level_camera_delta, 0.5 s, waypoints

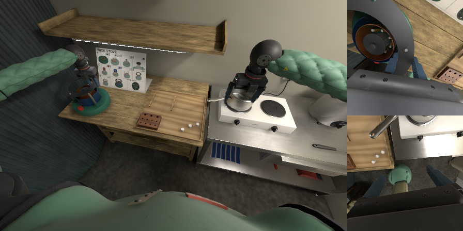R 306 432 423, 0 100 0, 100 0 -9, 110. L -524 564 679, 0 100 0, 100 0 -3, 37. Base. Camera 1556, 0 80 60, 100 0 0

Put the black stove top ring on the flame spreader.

R500500500500500500500 L500513501500499502463 B500500500
